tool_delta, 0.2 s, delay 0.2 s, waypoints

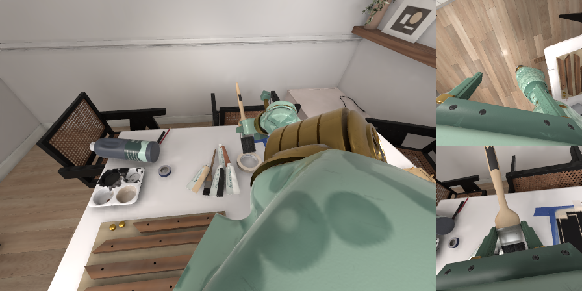R 104 423 506, -28 70 65, 94 7 32, 50. L -482 181 -313, 0 100 0, 47 0 88, 110. Base. Head -62 45. Camera 1362, 0 71 70, 100 0 0

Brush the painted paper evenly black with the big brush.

R479548483495496502490 L500500500500500500500 B500500500 E504501
